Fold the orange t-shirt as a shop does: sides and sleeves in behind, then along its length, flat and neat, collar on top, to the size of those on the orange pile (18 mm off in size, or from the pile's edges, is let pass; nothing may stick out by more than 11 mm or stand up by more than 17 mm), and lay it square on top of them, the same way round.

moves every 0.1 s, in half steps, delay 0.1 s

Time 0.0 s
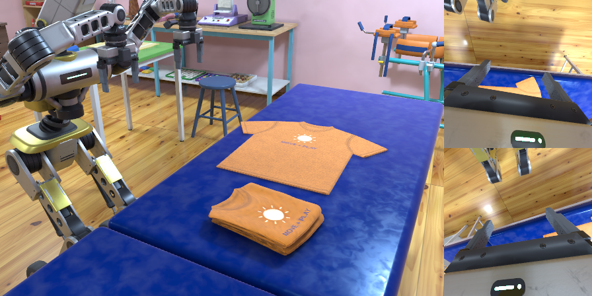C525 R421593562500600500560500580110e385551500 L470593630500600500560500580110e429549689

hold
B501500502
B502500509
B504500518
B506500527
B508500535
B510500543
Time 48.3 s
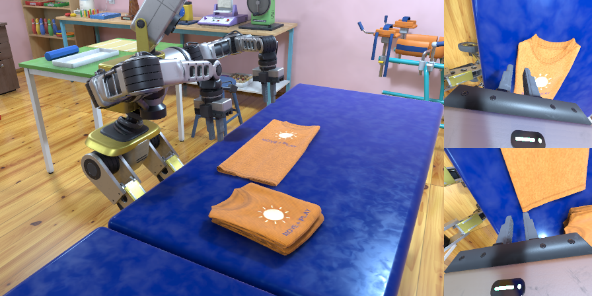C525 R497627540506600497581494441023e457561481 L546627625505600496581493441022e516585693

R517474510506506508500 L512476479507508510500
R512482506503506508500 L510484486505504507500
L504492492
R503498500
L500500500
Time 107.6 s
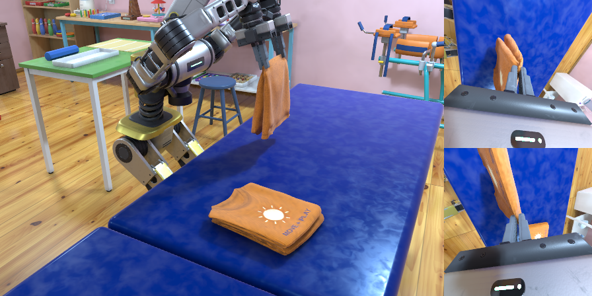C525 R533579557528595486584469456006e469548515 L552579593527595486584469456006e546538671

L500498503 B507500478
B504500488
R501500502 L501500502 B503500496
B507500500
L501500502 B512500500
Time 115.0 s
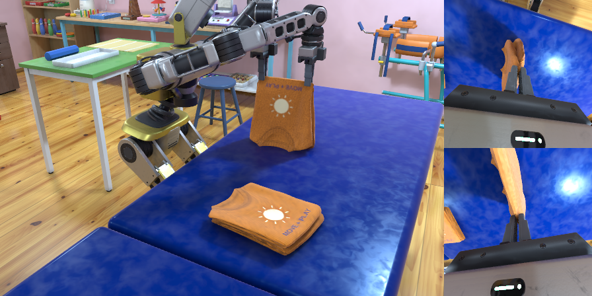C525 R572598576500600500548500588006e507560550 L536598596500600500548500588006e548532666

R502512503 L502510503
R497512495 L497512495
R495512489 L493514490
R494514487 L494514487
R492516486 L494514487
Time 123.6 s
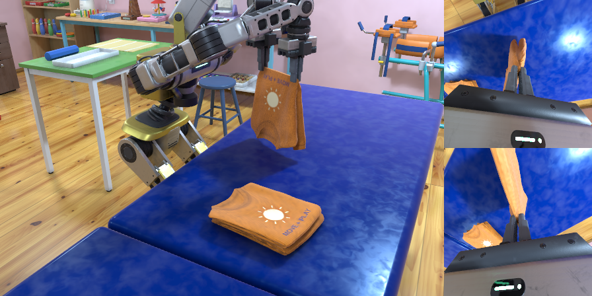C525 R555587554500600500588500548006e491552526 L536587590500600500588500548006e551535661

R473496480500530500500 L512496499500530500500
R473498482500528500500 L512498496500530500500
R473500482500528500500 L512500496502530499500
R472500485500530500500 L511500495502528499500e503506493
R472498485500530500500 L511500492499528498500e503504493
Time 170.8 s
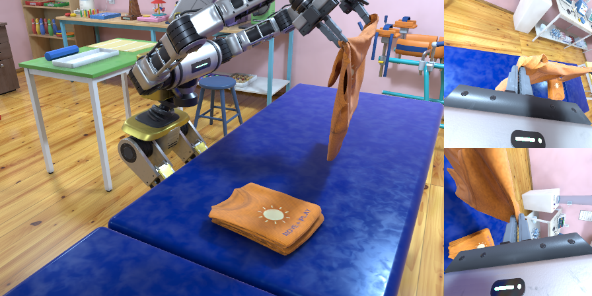C525 R578553513565568466560426469005e478546519 L622552596540561432432470433004e565561681

R487526502 L490528510
R483530504503500505500 L486530512501500504500
R479532505503502505500 L484532512502500506500
R475534510503500508500 L478534513503500508500
R471536511503500508500 L473536517506500508500
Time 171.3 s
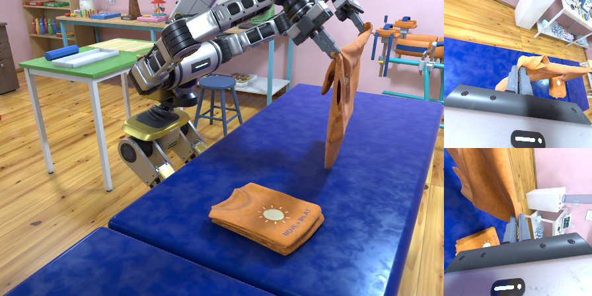C525 R574561514562571468563430467005e475548515 L618561599537564433434468432004e565566686

R466536514504500509500 L467536519506500508500
R463538517504500509500e475502486 L464538518504500509500
R462538519506500508500 L463540521504502509500e487512536
R462536519506500508500 L463538521504502509500
R462538519504500509500 L462536519503500508500
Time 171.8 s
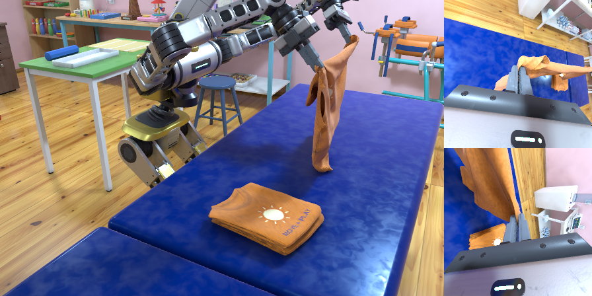C525 R564571519557577471568436464005e468549510 L609571605532570436436465431004e562569695

R464540518503500508500 L464540518506500508500
R464538518503500508500 L465538520506500508500
R463538517504500509500 L464538518504500509500
R464538518504500509500 L464538518503500508500
R464538518506500508500 L464538518506500508500
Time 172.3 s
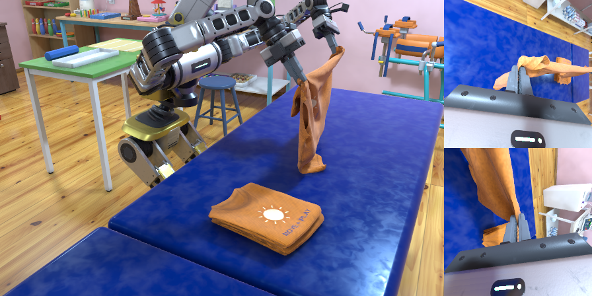C525 R554581524551582473573443462005e464552507 L599581610527574438439464430004e559574703

R464538518506500508500 L464536518506500508500
R466536517504500509500 L464536518503500508500
R470530516503500508500 L470532516503500508500
R475524513502500506500 L475526513
R480520509502500503500 L481518508502502503500
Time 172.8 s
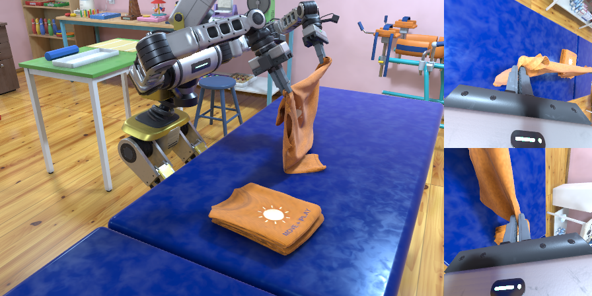C525 R546590529546586476576449461005e460554504 L591590614522578441441462429004e556577708

R486514508502500503500 L489512508502500503500
L493508505
R498502501
L500500500
hold
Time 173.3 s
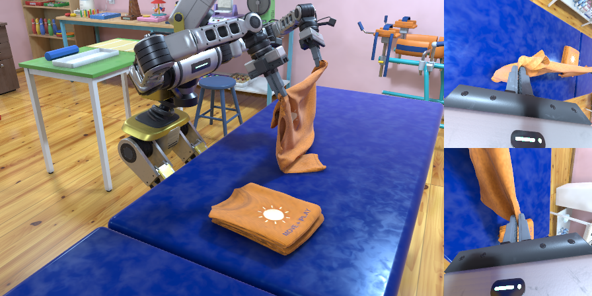C525 R544592530544587477577450460005e460555504 L589592615521579442442462428004e555578709

hold
hold
hold
hold
hold
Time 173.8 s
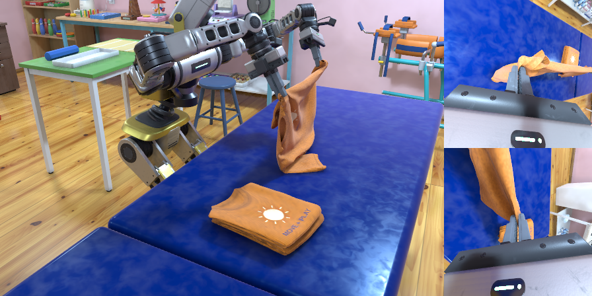C525 R544592530544587477577450460005e460555504 L589592615521579442442462428004e555578709

hold
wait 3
R497502500 L497496502501500502500
R494504502501500502500 L493490505502500503500
R489506505502500503500 L489482505502500506500
R486508508502500506500 L486478508503500508500
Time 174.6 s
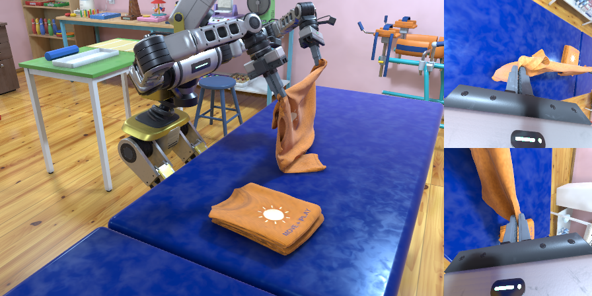C525 R543593530543587478577451460005e459555503 L588590616519580443442462428004e556577709

R480512509502500506500 L483476510504500509500
R476514512503500508500 L479476512505500511500
R475516513503500508500e492496499 L475480513505500511500
R473518514503500508500 L473486514505500511500
R470518514506502508500 L470496516506500513500
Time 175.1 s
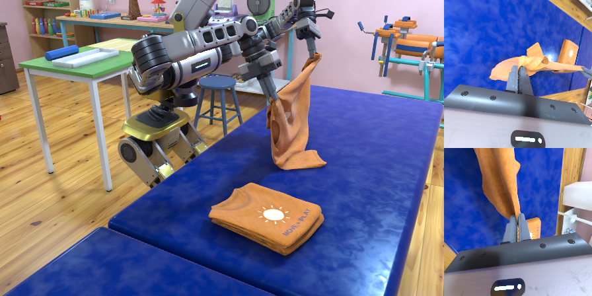C525 R537596533538590480580457459005e458555503 L582584619511583446446460426004e556575708

R466522514507502510500 L468500518508500514500
R466524517505500511500 L467502519508500514500
R464524518505500511506 L465502520508500514500e493496507
R463524517505500511500 L465502520508500514500e491494509
R464524515504500509500 L466504517508500514500
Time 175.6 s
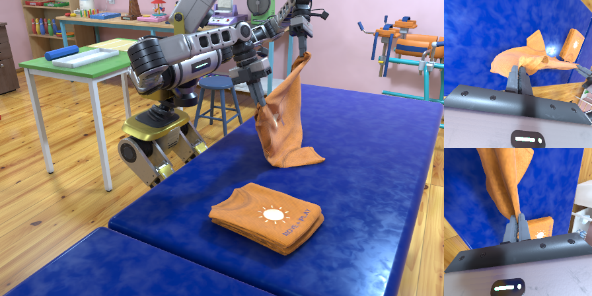C525 R528602538530594485583467456005e455557502 L573585624501588452451458423004e554574709

R467524516504500509500 L468508518505500511500
R469524515504500509500 L470514516505500507500
R470522514504500509500 L472524515503500505500
R473522514504500509500 L473530514503500505500
R478520513504500509500 L478532513502500506500
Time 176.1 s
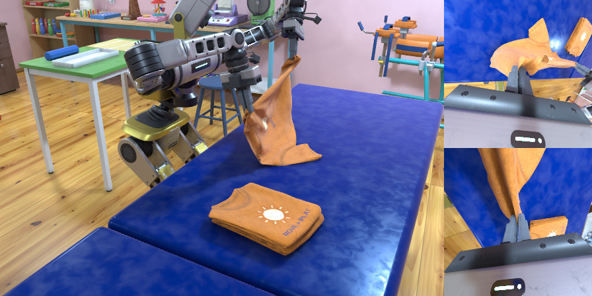C525 R520609542522597488586475455005e454559500 L565590628495589456454458422004e552576713

R480518509503500508500 L481530511502500506500
R485512506 L486526508
R491508504502500503500 L491518504501500502500
R497504502 L495510503501500502500
hold
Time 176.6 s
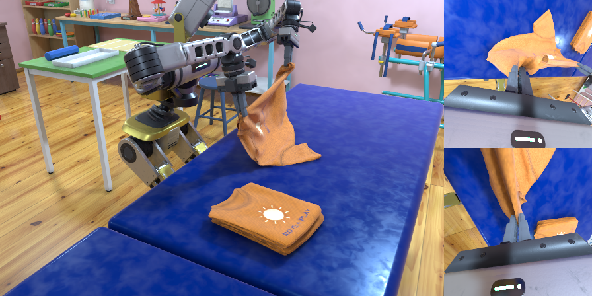C525 R516612544518598490587480454005e454560500 L561595630492590456455458421004e549579716

L500500500
hold
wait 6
R504496499499500498500e498490504 L504494499499500498500
R510488497498500497500 L510486497498500497500
R515480494497500495500 L517478496494500495500
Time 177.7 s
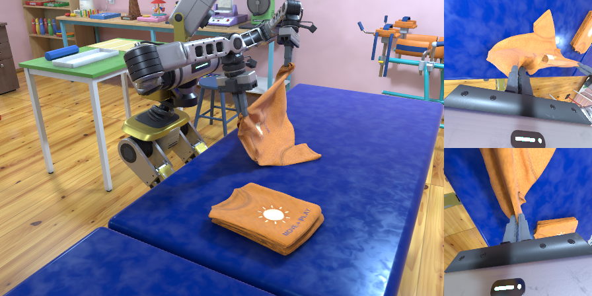C525 R517611544519598490586478455005e453559501 L562594630492589456455458422004e550579715

R521476492497500495500 L523472494491500494500
R527468490497500492500 L529466492490502493500
R535462490496500491500 L535462490490502493500
R539456489495500489500 L538458488487502489500
R542452487495500489500 L542456487486500488500
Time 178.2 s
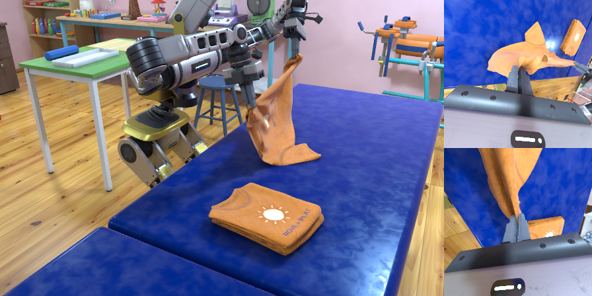C525 R525602541526596486585470456005e456556502 L570585627497585448450454427004e552577713

R544450486494500487500 L545456488489500488500
R544448486492500486500 L545458488492498486500e512480482
R545446488492500486500 L545460488496498483500e510478483
R545444488492500486500 L545462488496498483500e512478479
R548444488492500486500 L547464486497498485500
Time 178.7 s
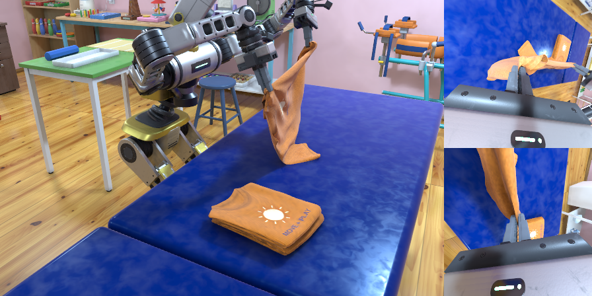C525 R537588537537591481580458458005e460551506 L582574624509581442445456429004e555573709

R548444488492500486500 L547464486497496485500
R548444485492500486500 L548466485497496482500
R548448485492500486500 L548468485497498482500
R548450485492500486500 L550468484497498485500
R550452487494500487500 L550470484495498486500
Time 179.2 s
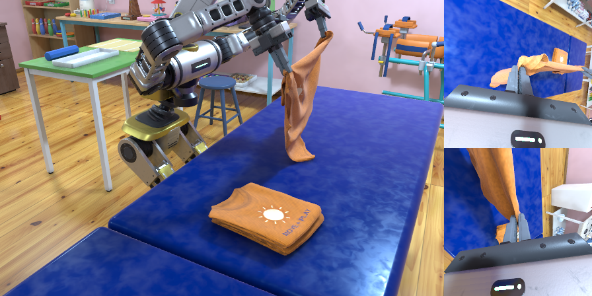C525 R550573534548584475575446461005e465547511 L595565620521577440441462429004e558568702

R550454484494500487500e518484522 L552472483494500487500
R552458483494500487500 L553474482490502490500
R552458483494500487500 L555474481490502490500e510486476
R552462483495500489500 L555474481491502491500
R552462480495500489500 L555474481491502491500
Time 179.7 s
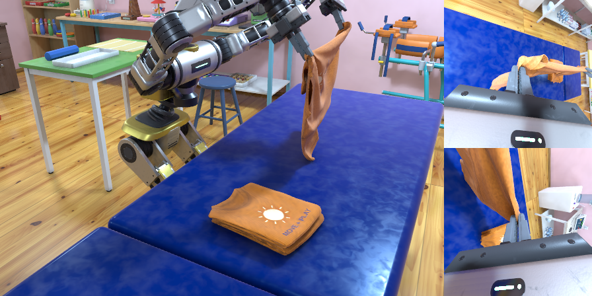C525 R564562529556577470569437464005e472543516 L609558614527571435436462433004e561565695

R552464480495500489500 L557476480490502490500
R549466483495500489500 L555480481490502490500
R544470483495500489500 L551482481491502491500
R538476485496500491500 L543486484494502492500
R532480487495500493500 L535488487495502493500
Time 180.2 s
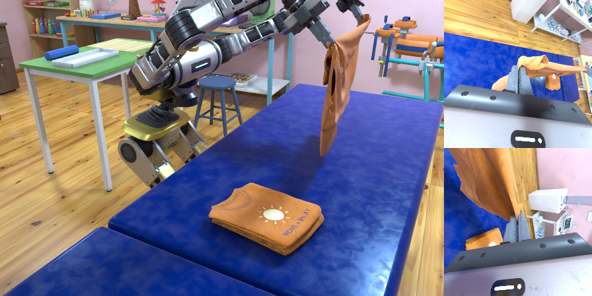C525 R576554524562571467563430467005e479543522 L623553609530564429432463437004e565563686

R524486493495500493500 L527490490
R518490494 L520494493498500497500
L509496496
hold
L500500500
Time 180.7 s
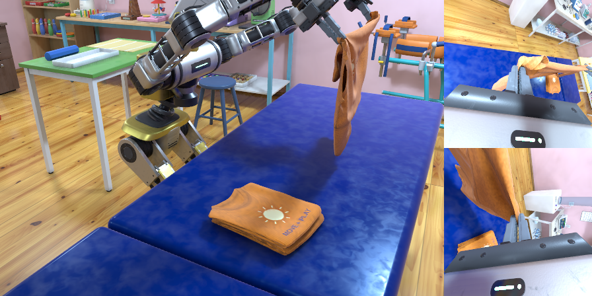C525 R580551523564569466561427468005e481543524 L627551608532561428430463438004e565563682

hold
hold
hold
hold
hold
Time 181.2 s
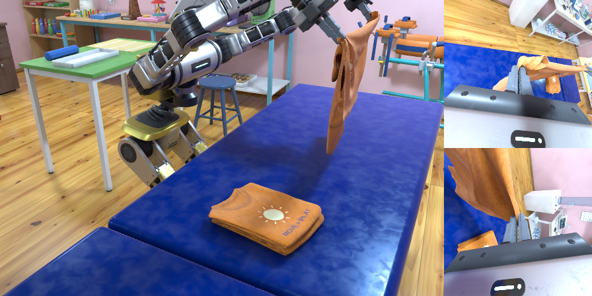C525 R580551523564569466561427468005e481543524 L627551608531561428430463438004e565563682

hold
hold
R500504500 L498504501
R498510501 L497510502500500503500
R497516502501500502500 L495518503
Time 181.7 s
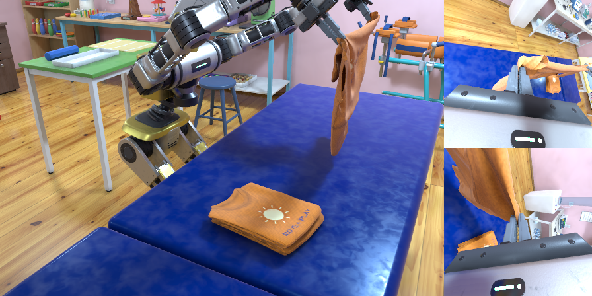C525 R580552523564569466561427469005e481543524 L627552608531562428431463438004e565563683

R494520502 L493522505501500502500e495508521
R491526504502500503500 L490528507502500503500
R487532506502500503500 L486534508503500505500
R483538510503500505500 L485542506502500506500
R476540512505500507500 L484544509503500508500
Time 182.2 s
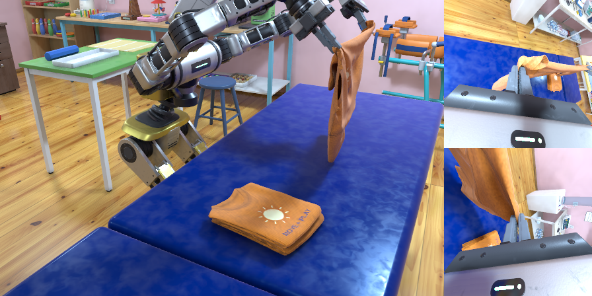C525 R577560525562571467563430467005e479545520 L624561609529564429432461438004e565567689

R470542514504500509500 L481546508503502508500
R466544517504500509500 L480548509506500508500
R461544521504500509500 L478550511506500508500
R456542521504500509500 L478550511504500509500
R455542520504500509500 L478548511503500508500
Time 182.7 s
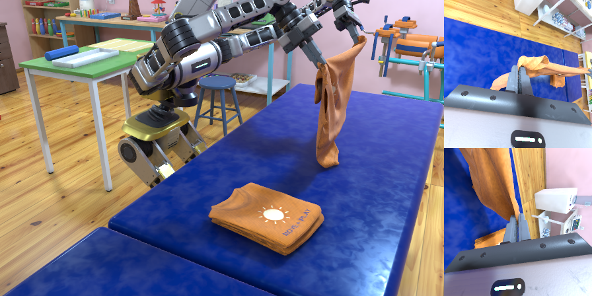C525 R568571529557577470568436465005e474548515 L619574612524569431435459436004e563573695

R455542520506500508500e476502483 L476546512503500508500
R457540516505500507500 L475542510503500508500
R460536513503500508500 L474540509504500509500
R465536510504500509500 L471538504506502508500
R466536507504500509500 L468536500505500507500e490502517
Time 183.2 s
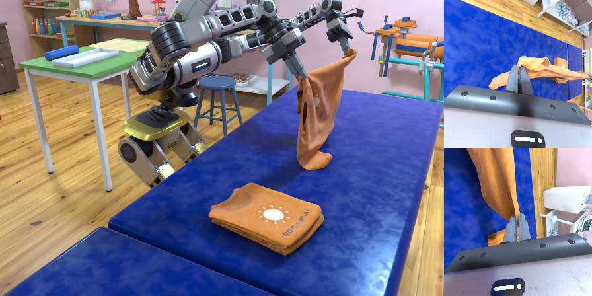C525 R557582534551582473572442462005e469549511 L612585614519573434438457435004e561578701

R463534504503500508500 L466534497503500505500
R464532501503500508500 L461532493502500506500
R466530500505500507500 L460532489503500508500
R467528499505500507500 L460528489502500506500
R470522496503500508500 L463522489503500505500
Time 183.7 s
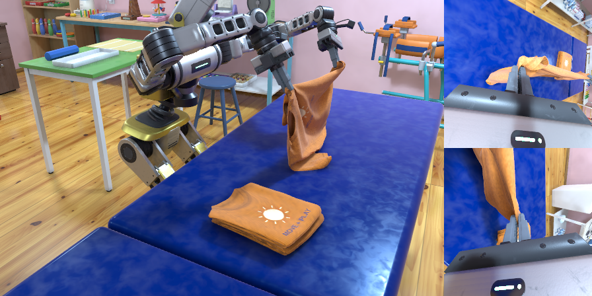C525 R548590534546585476576448460005e464552506 L602594612515575436440455433004e559579705

R476518497502500506500 L469516490
R483514497502500503500 L477512492502502503500
R489510498502500503500 L484510494
R494504499 L492506496500500503500
hold
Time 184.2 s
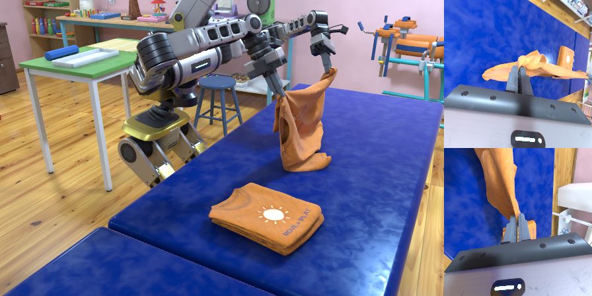C525 R544594534543588478578452460005e461554505 L596597610513576437441455433004e558580705

L500498500
hold
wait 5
R494504502501500502500 L494504502
R487510502 L487510502501500502500
R481518504501500504500 L478516501502500503500
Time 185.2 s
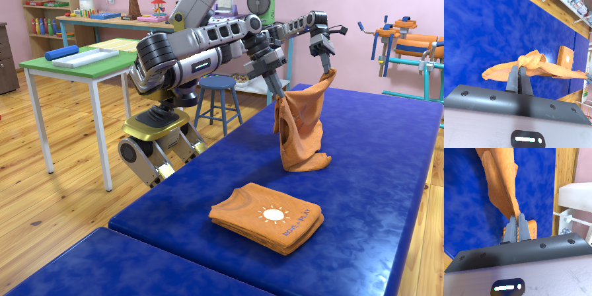C525 R542594534542588478578452459005e461554504 L595598611513577437442454433004e558580706

R475524506503500508500 L471520501503500505500
R469528508504500509500 L463526504505500507500
R463532509506500508500 L457532506504500509500
R459538512505500511500 L454536508504500509500
R456540511505500511500e483508493 L451538507504500509500
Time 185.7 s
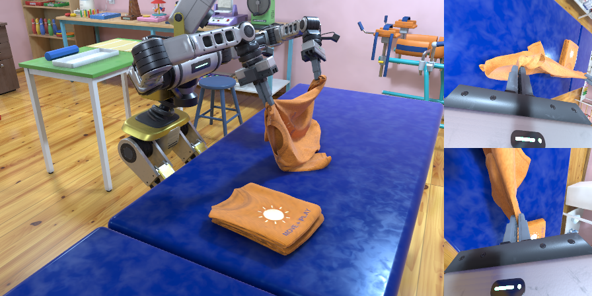C525 R534602536536591481581460458005e457557502 L585605612508579440445453431004e556582709

R456540511505500511500 L453538509504500509500
R458538513506500513500 L452538512504500509500
R458540513506500513500 L453536514504500509500
R458540513505500511500 L454536515505502511500
R459540514505500511500 L454538518505502511500
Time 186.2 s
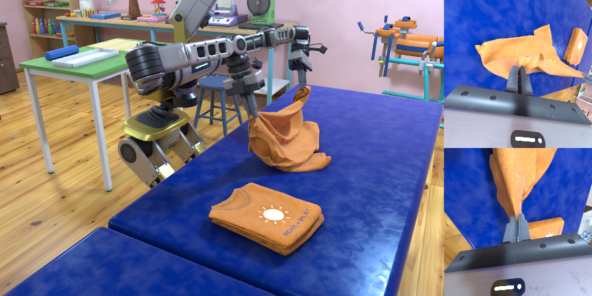C525 R522613540526595486585470456005e453561500 L573615615501582443449452429004e552585714

R462540515506500513500 L455540520506500513500
R460540513506500513500 L455540520506500513500
R460542513505500511500 L455540520506500513500
R462542515505500511500 L456540521506500513500
R463540514505500511500 L457538523506500513500
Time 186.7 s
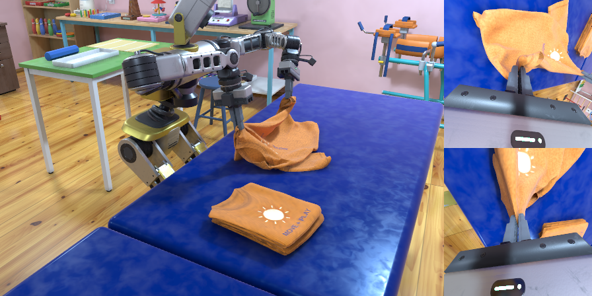C525 R512624544516598491587481455005e452565498 L561626620492585448454450426004e547587719

R463538514505500511500e494510495 L456536524505500511500
R462538515505500511500e495508496 L455536527505500511500
R463538517506500513500 L455534530506500513500
R464538515506500513500 L456532531508500514500
R466534514506500513500 L456528531508500514500
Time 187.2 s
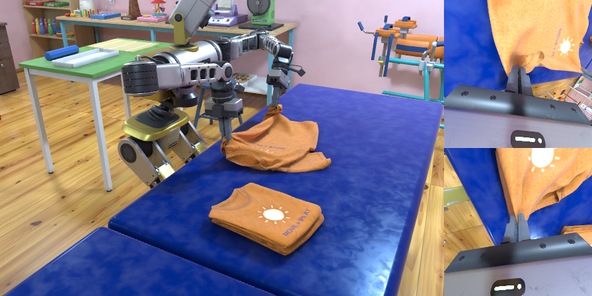C525 R502634548506600496589493454005e451569497 L549635628482586453460450423004e541588724

R469530515506500513500 L458524530506502513500
R475526513507500510500 L464522525505502511500
R478522511505500507500 L472518522505500511500
R483516507502500506500 L478512518506500508500
R489512505502500506500 L482508513503500505500
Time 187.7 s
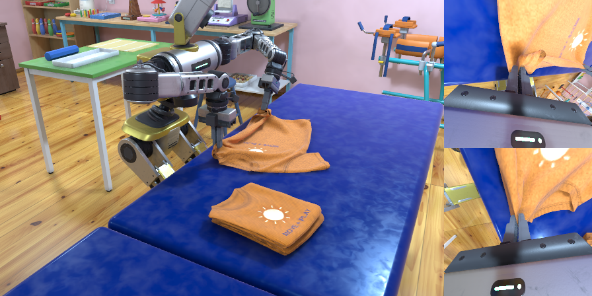C525 R495641551498600501589502454005e451572496 L540640634473587457464450421004e535587727

hold
hold
L500500500
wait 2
R500500500500500500540 L500500500500500500540
R499500498500500500540 L500500500500500500540
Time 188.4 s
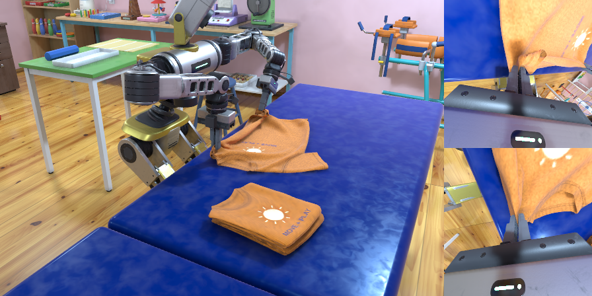C525 R495642551497600502589504454006e452573496 L539641635473586458465450421004e535587728

R499500498500500500531 L500500500500500500540
R500500500 L500500500500500500540
L500500500500500500540
L500500500500500500540
L500500500500500500520
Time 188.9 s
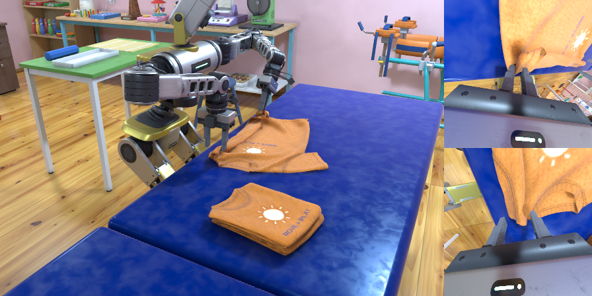C525 R495642551497600502589504454050e451573496 L539641635473586458465450421043e535587728

hold
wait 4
R500498500 L501498502
R500494500 L502492503502500499500
R500488500 L503486505
R500482500 L503482505503500498500
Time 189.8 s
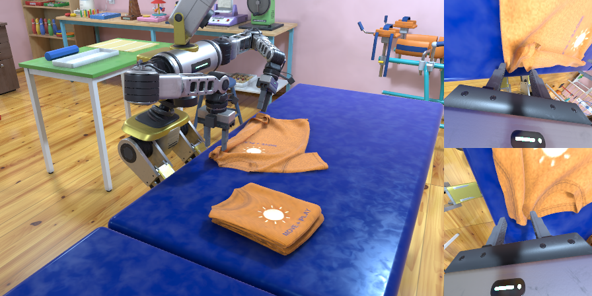C525 R495641551497600502589504454050e451572496 L539640636473587458464451421050e534587728

R500480500 L505480507505500497500
R502476499 L506474508505500497500
R502472499 L509472509505500497500
R503470498 L509470509505500497500
R504474499 L507472507507500495500
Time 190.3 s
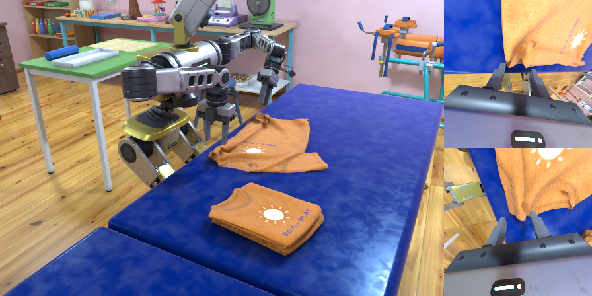C525 R495634551497600502589504454050e450570496 L541633638476589462463455419050e534587728

R506476498e497484502 L508476504509496496500
R508482497e500486503 L508480501512488496500
R511486495499498498500e500488503 L508486501515476497500
R513488494e501494502 L510488497516470498500
R517490493499496498500 L511490495516468498500
